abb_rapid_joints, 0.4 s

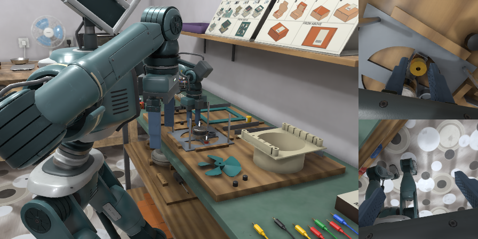R joints 113 68 -75 127 -60 112 -115, 299 -268 1099, 0 0 -100, 0 -100 0, 110. L joints 47 105 -65 130 -93 71 166, 269 423 868, 0 0 -100, 66 75 0, 32. Torso joints 352. Base. Camera 441 -858 1333, -17 93 -33, 98 18 1
T_ROB_R: MoveAbsJ [113.0,68.3,-75.5,126.5,-59.9,112.4,-114.5], vmax, fine, tool0;
T_ROB_R: g_MoveTo 110.0;
T_ROB_L: MoveAbsJ [47.2,105.4,-64.9,129.5,-92.7,70.8,165.8], vmax, fine, tool0;
T_ROB_L: g_MoveTo 32.3;
Set_torso [351.9];
Set_base [0.0,0.0,0.0];

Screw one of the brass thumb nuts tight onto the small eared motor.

T_ROB_L: MoveAbsJ [46.9,105.4,-64.8,129.5,-92.7,70.6,160.0], vmax, fine, tool0;
T_ROB_L: g_MoveTo 2.2;
Set_base [0.1,-0.1,0.0];
